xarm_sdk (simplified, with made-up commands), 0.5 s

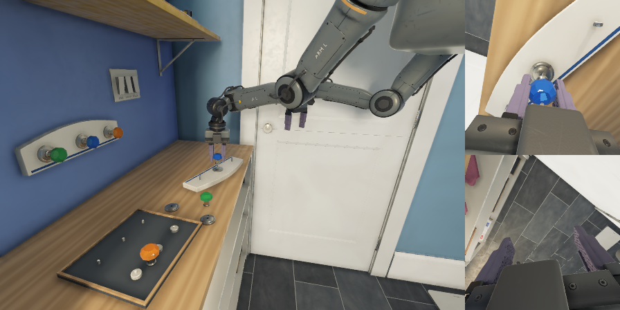R 542 -155 158, 0 0 -100, 0 -100 0, 94. L 560 280 71, 0 0 -100, 55 84 0, 36. Base. Camera -170 708 405, 77 -53 -35, -56 -83 2
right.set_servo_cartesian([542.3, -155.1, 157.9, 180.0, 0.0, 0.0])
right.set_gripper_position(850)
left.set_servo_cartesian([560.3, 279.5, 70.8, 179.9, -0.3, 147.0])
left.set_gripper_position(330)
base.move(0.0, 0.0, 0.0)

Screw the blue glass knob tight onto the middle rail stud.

right.set_servo_cartesian([542.4, -155.1, 158.0, 180.0, 0.0, 0.0])
left.set_servo_cartesian([560.1, 279.5, 53.7, 179.9, -0.2, 146.7])
left.set_gripper_position(246)
base.move(0.1, -0.1, 0.0)
